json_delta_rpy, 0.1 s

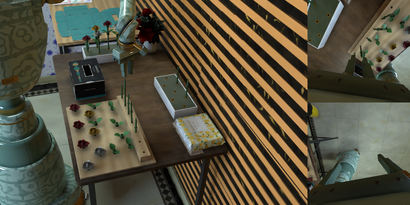R 368 -298 283, 0 0 -100, 0 -100 0, 110. L 267 433 210, -1 0 -100, 15 -99 0, 22. Base. Camera 1339 -184 1040, -64 45 -62, 55 83 4

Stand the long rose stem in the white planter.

{"left": {"position": {"x": -0.1, "y": -1.6, "z": -0.3}, "rotation": {"roll": 0.0, "pitch": -0.1, "yaw": -0.3}}}
